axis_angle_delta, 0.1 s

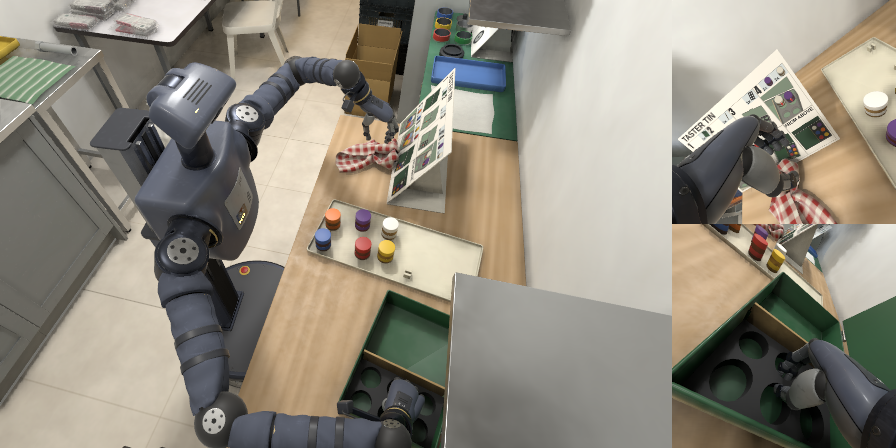R 570 -380 28, 0 3 -100, 31 95 3, 5, tips 15 37 124, 23 56 125, 6 57 125, -10 42 56, -22 41 51. L 450 329 205, 0 0 -100, -100 0 0, 40, tips 15 -19 124, 21 -74 125, 4 -75 125, -12 -75 122, -28 -77 109. Base. Camera 470 -594 1002, -10 58 -81, 99 16 0

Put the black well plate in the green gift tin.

right position: 0.0 0.1 0.0; gripper: 0.0; thumb: 0.0 0.0 0.1; index: 0.0 0.1 0.0; middle: 0.0 0.0 0.1; ring: 0.0 0.1 0.0; little: 0.1 -0.1 0.1
left position: 0.0 0.0 0.0; gripper: 4.0; thumb: 0.0 0.0 0.0; index: 0.0 0.0 0.0; middle: 0.0 0.1 0.0; ring: 0.0 0.0 0.0; little: 0.0 0.0 0.0
base: 0.0 0.0 0.0
